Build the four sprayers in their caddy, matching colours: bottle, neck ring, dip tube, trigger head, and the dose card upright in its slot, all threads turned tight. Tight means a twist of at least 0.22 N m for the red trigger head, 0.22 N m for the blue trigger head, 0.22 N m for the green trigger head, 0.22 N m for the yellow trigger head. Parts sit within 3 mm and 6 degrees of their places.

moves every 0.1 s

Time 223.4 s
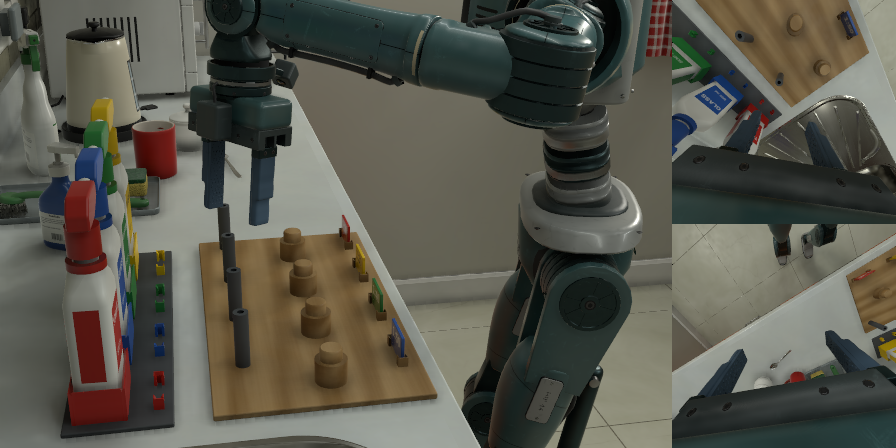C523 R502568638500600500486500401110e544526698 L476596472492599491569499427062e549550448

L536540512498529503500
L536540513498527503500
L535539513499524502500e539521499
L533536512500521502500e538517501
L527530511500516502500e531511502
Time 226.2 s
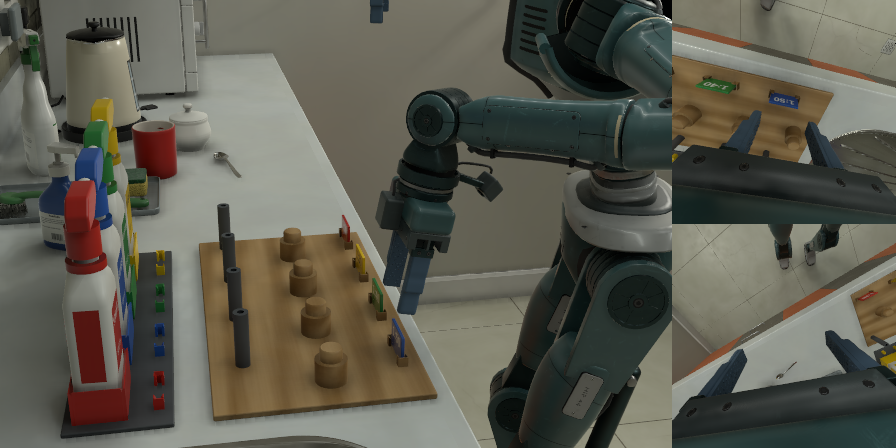C523 R519568639500600500487500401110e562526700 L520624482482598497517500401062e595563448

hold
hold
hold
L499505501
L500510501
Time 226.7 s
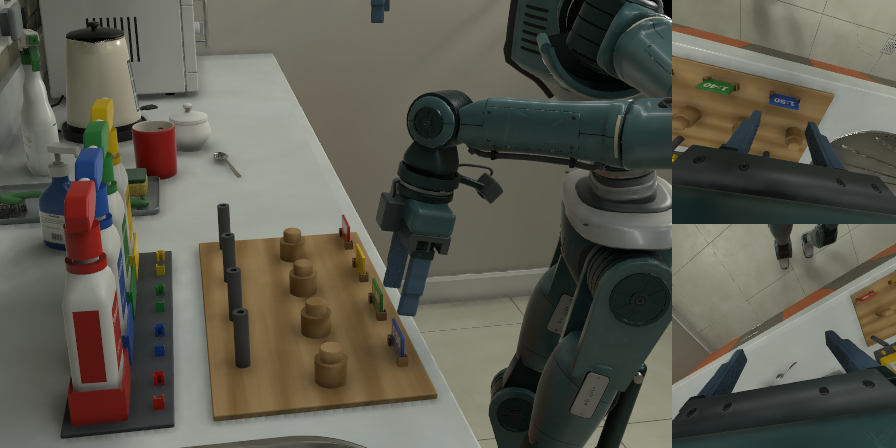C523 R520568639500600500487500401110e562526700 L520625483482598496516500401062e595562448

L500516501
L499521502
L499524501e490491498
L500524500e489489498
L500519501e490491498
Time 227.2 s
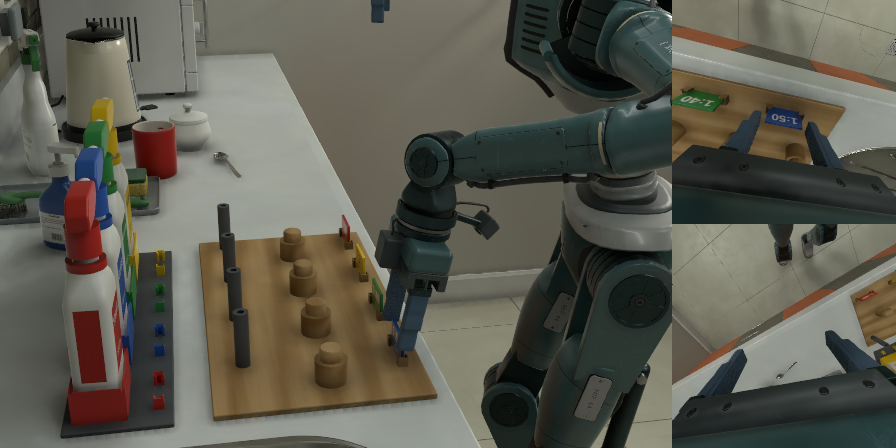C523 R520568639500600500487500401110e562526700 L520637483482598497517500401062e590559447

L500511501
L500505500
hold
hold
L500499500500500500460
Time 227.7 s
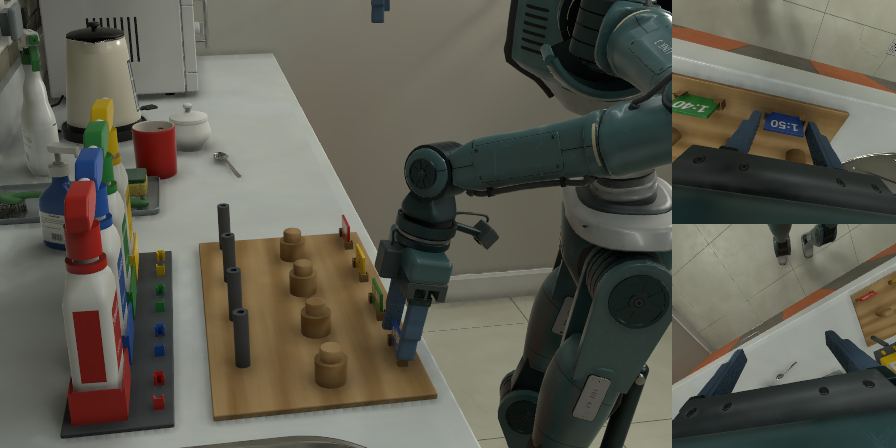C523 R520568639500600500487500401110e562526700 L520639483481598496517500401062e588558447

L500499500500500500460
L500500500500500500460
L500500500500500500460
L500500500500500500490
L500500500500500500490
L500500500500500500490
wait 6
L500500501
hold
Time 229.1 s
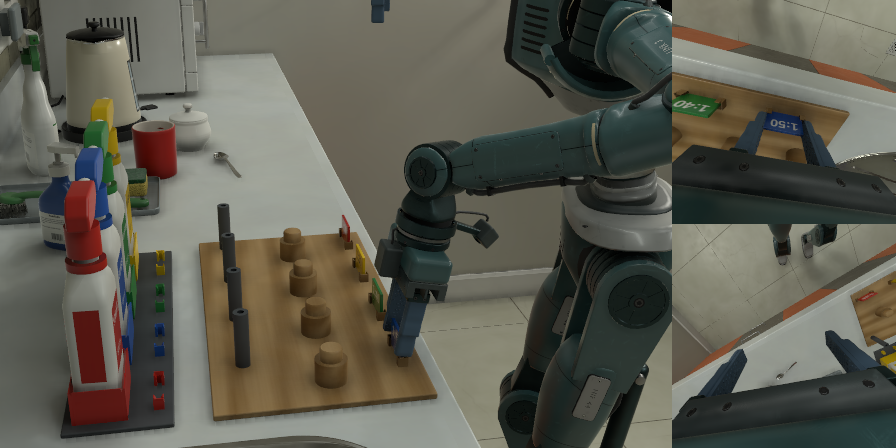C523 R520568639500600500487500401110e562526700 L520639483481598496517499401049e588558447

hold
L499488500
L497475501
L488473503
L477475506
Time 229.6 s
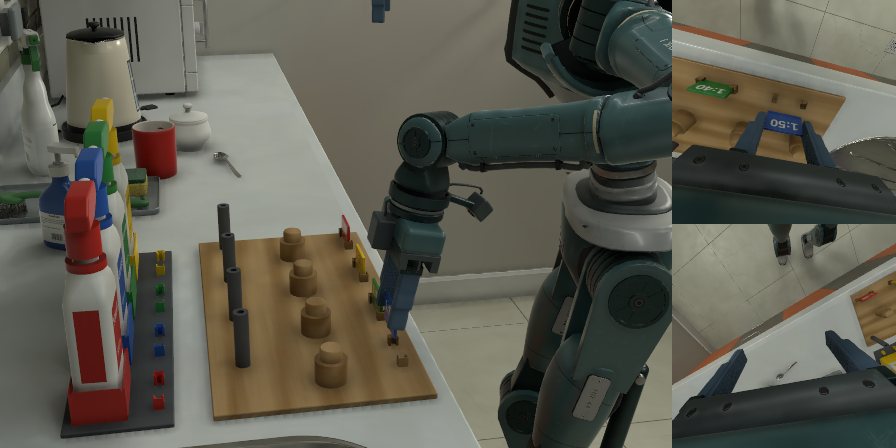C523 R520568639500600500487500401110e562526700 L516630484481598496517500401049e589558447

L462476509
L450476512
L445478513
L443481511
L441488508
